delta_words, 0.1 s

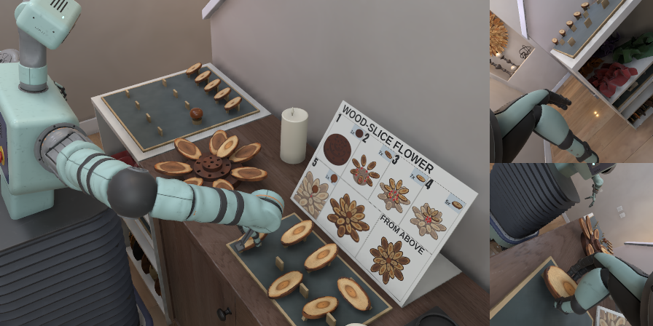R 3 954 921, 20 97 13, -54 0 84, 38, tips 13 12 104, 18 63 105, 3 63 105. L -692 1007 1628, 0 100 0, -85 0 -52, 81, tips 13 10 103, 18 -89 104, 3 -90 105. Base. Camera 1816, -1 62 78, 100 1 0

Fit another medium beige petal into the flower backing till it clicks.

R up 14 close 15t503527494i499482496m500490497 L right 0 tipaway 0t500500500
